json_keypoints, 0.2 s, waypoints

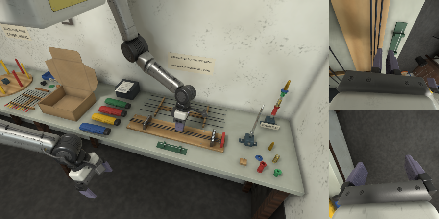R 195 -260 98, 42 0 -91, 0 -100 0, 94. L 393 111 78, -4 -23 -97, -3 -97 23, 13. Base. Camera 535 -520 742, -25 72 -65, 95 32 -1
{"right": {"points": [143.8, -260.3, 206.4, 194.6, -203.4, 97.6, 194.9, -317.4, 97.9]}, "left": {"points": [398.3, 138.0, 194.9, 392.8, 94.7, 81.9, 393.7, 127.1, 74.3]}, "base": [0.0, 0.0, 0.000]}

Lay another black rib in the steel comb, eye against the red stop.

{"right": {"points": [143.8, -260.0, 206.3, 194.5, -203.1, 97.5, 194.9, -317.1, 97.8]}, "left": {"points": [389.9, 160.8, 189.6, 405.7, 116.9, 77.8, 406.8, 149.3, 70.2]}}
